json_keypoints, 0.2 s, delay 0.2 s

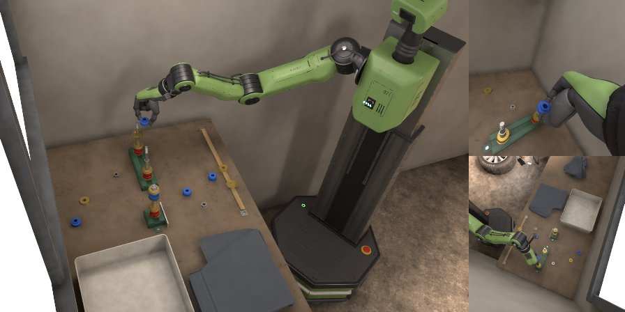R 615 -552 1023, 20 5 -98, 22 -98 0, 14, tips 14 26 124, 15 67 125, 7 45 63, -11 43 55. Base. Camera 1371 327 2109, -57 -38 -73, -65 75 11
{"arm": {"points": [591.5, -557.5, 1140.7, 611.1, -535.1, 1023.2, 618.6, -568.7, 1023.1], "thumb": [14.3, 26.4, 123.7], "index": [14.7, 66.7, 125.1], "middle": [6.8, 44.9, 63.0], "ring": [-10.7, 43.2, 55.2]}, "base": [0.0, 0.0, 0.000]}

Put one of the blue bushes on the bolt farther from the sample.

{"arm": {"points": [588.0, -597.0, 1124.0, 611.0, -583.0, 1006.6, 614.5, -602.7, 1006.6], "thumb": [15.9, 36.1, 121.9], "index": [16.1, 56.3, 122.6], "middle": [6.8, 45.0, 63.0]}}
